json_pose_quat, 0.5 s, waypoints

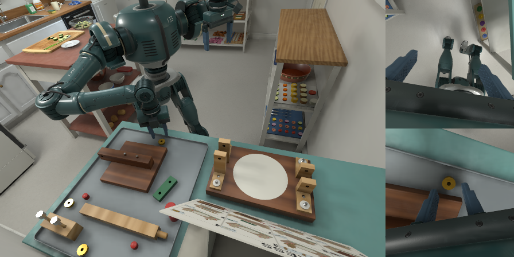R 388 -214 62, -1 1 -100, 44 90 1, 42. L 313 163 286, 0 0 -100, 0 -100 0, 110. Base. Camera 931 -378 613, -61 36 -70, 59 80 -10
{"right": {"position": [0.388, -0.214, 0.062], "rotation": [0.006, -0.226, -0.974, -0.006], "gripper": 0.042}, "left": {"position": [0.313, 0.163, 0.286], "rotation": [0.001, 1.000, 0.001, 0.000], "gripper": 0.110}, "base": [0.000, 0.000, 0.000]}

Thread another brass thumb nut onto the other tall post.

{"right": {"position": [0.388, -0.215, 0.022], "rotation": [0.002, -0.245, -0.970, 0.001]}}
